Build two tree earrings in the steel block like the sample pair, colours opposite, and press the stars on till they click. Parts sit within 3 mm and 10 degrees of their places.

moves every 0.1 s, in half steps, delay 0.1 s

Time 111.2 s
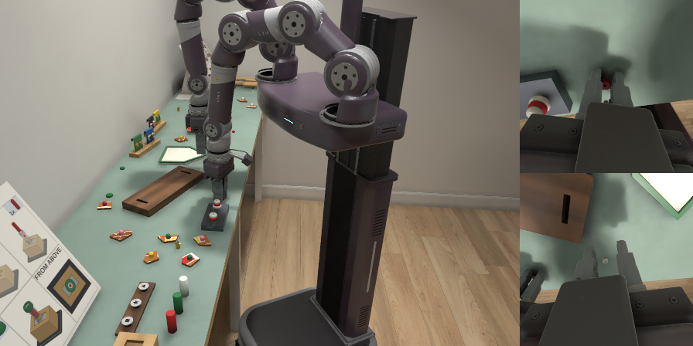C527 R453650578500600500500500600028e455523578 L473669533500600500543500590015e491544524

L499430466500490500500
L498434436498480500500
L497444412498472498500
L496462396500468498500
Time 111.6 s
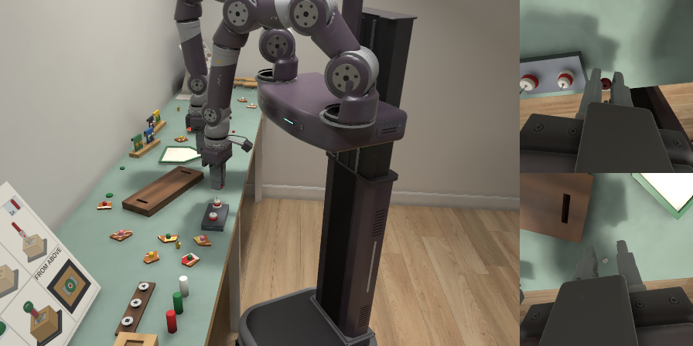C527 R453650578500600500500500600028e455523578 L472654525500600501536500593015e494531516

L496480392498466500500
L497498406498468500500
L499510428498474500500
L500518456498484500500
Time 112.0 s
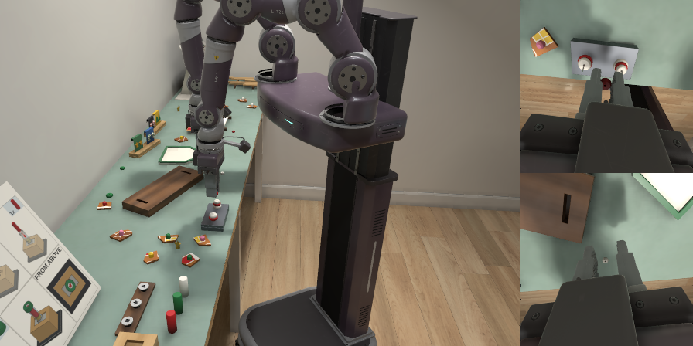C527 R453650577500600500500500600028e455523578 L471649504500600501512499599015e493526500

L501520480
L502514492
hold
hold
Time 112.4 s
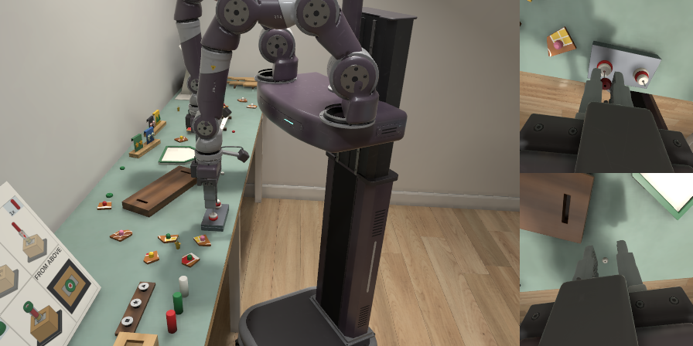C527 R453650577500600500500500600028e455523578 L470653498501600500505500600015e491529496

hold
hold
L500502498500498500500
L500504498
L502506498
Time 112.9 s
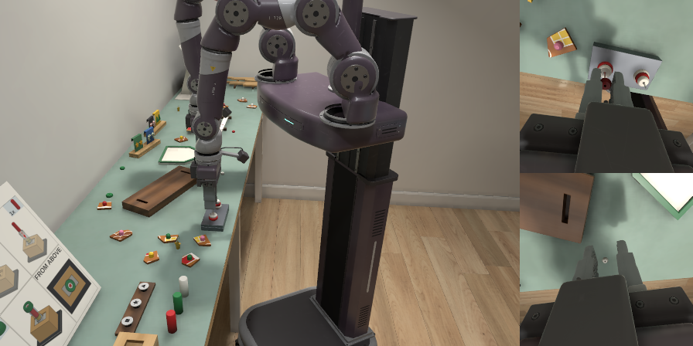C527 R453650577500600500500500600028e455523578 L470654497501600500504500600015e490530496

L502506498
L502506498
L502506500
hold
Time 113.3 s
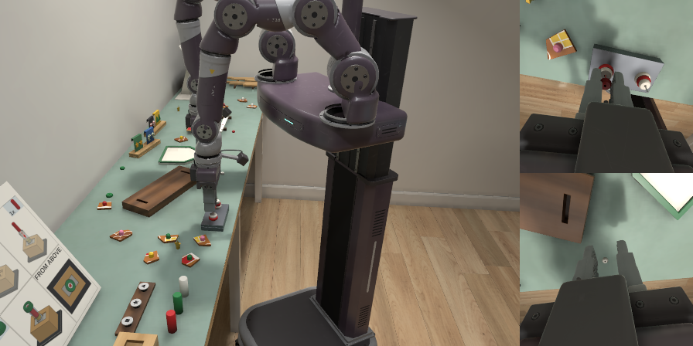C527 R453650577500600500500500600028e455523578 L470655497501600500504500600015e490531496

hold
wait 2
L504508498
L504516498500500502500
L502516498
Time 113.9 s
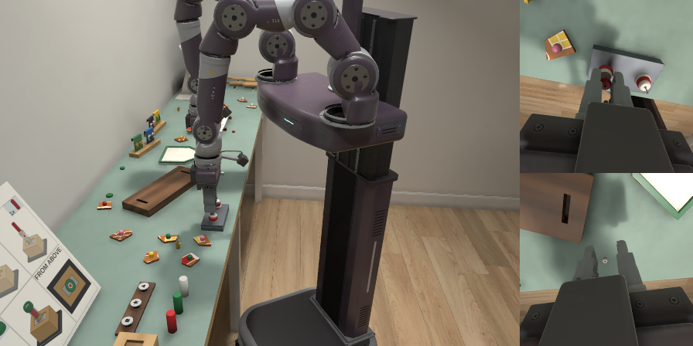C527 R453650577500600500500500600028e455523578 L470656497501600500504500600015e489532496

L500512500500500502513
L502506500500500500500
hold
hold
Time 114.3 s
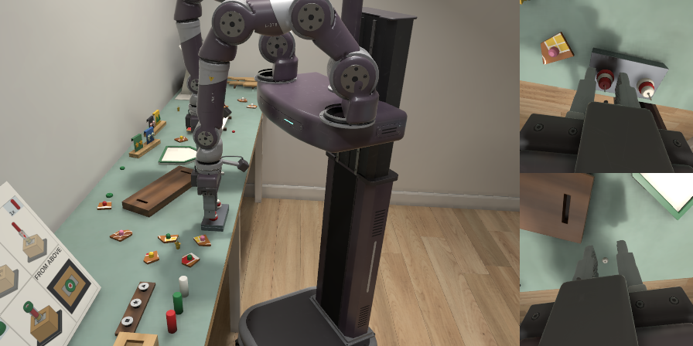C527 R453650577500600500500500600028e455523578 L470659497500600500504500600028e488535496

R504500498 L502494500
R514508497500498500500 L502476498
R528516495500496500500 L502460492500498500500
R544526492500494500500 L505456464500488500500
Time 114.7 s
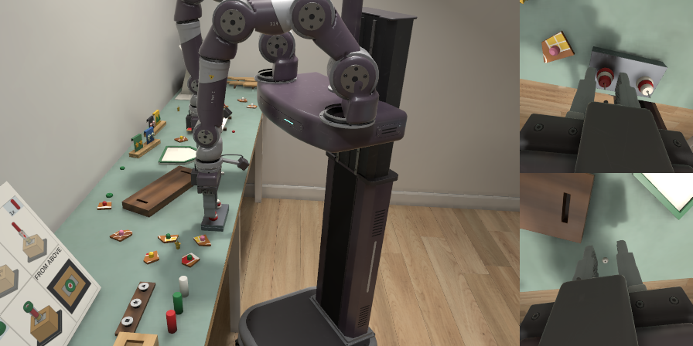C527 R454651577500600500499500600028e454524577 L470657497500600500504500600028e489533496

R554534488500494500500 L511462428500476500504
R555534486500492500500 L514476394500464500500
R548528488500492500500 L514490374500456500500
R538522491500494502500 L517496369498454500500
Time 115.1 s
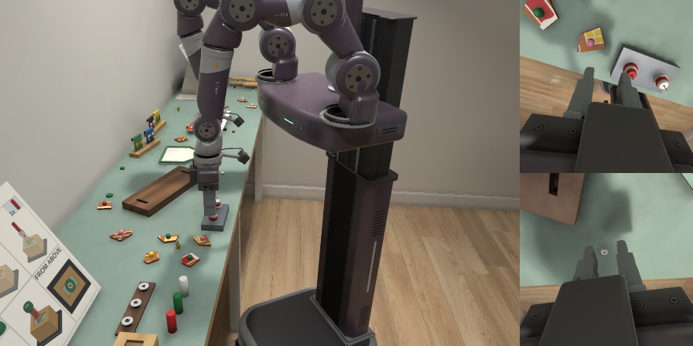C527 R464658575500600500494500600028e452533574 L471649483500600500487499599032e493526485

R524514495500496502500 L519500373498458500500
R514504498500498500500 L516502390498464500500
L513502412498472500500
L508502438498480500500
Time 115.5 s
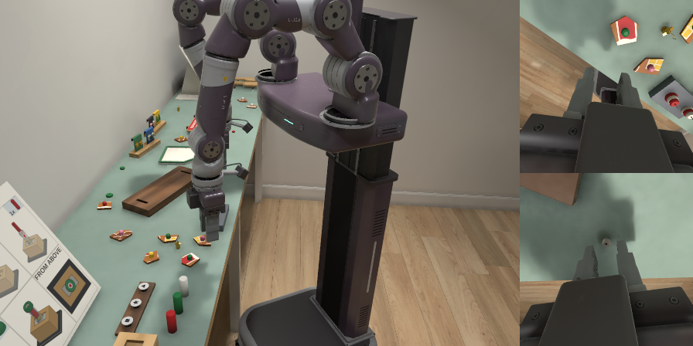C527 R469662574500600500491500600028e452538572 L474649456499600501457499590032e497527466

R500500502 L505502460498488500500
L505500480
L502498494498498500500
hold
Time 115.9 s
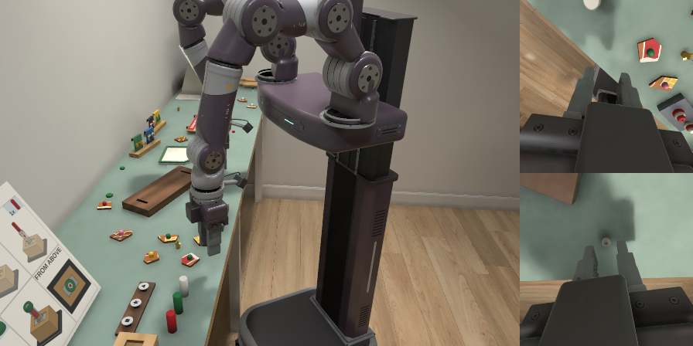C527 R469662574500600500491500600028e452538572 L475650447500600500449499586032e499528460

hold
R502498500
L502500500
hold
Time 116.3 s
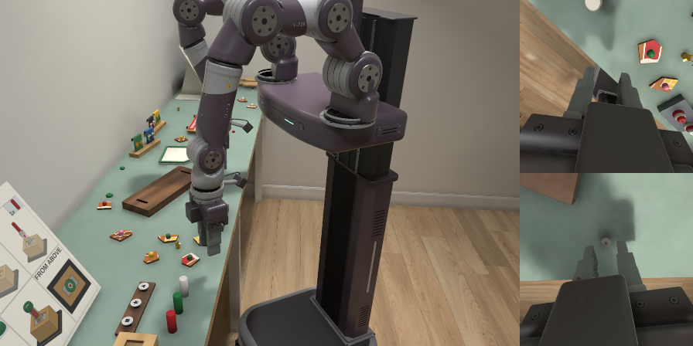C527 R469662574500600500491500600028e452538572 L475650447500600500448500585032e499528460

L502500502
hold
hold
hold
R498512500
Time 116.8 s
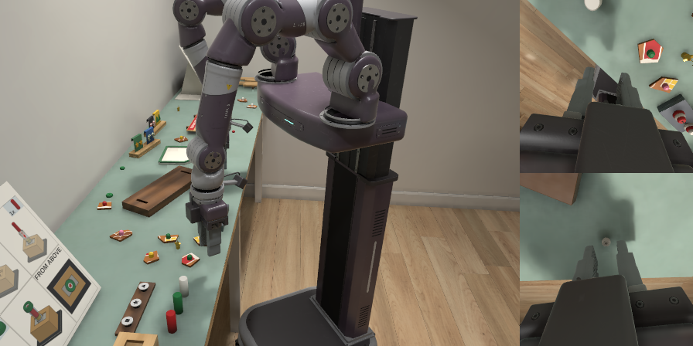C527 R469662574500600500491500600028e452538572 L475650447500600500448500585032e498529460

R494526498
R496528498
R500520500500498500500
R502512500
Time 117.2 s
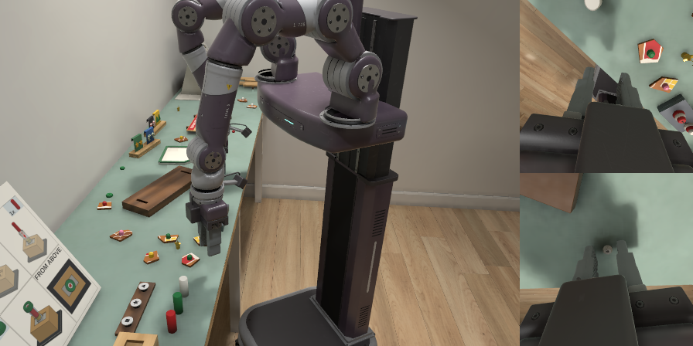C527 R468666573500600500491500600028e451543572 L475650447500600500448500585032e499529460

R502508500500500500472
hold
hold
hold
